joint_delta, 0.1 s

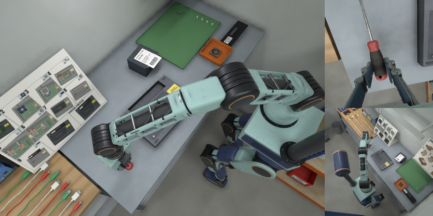R joints -56 54 -2 60 2 67 51, 399 524 70, -1 -2 -100, 5 -100 1, 32. Torso joints 355. Base. Camera 177 574 884, 27 -36 -89, -79 -61 0

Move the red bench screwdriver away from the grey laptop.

R508580501379497532488468 B500500500
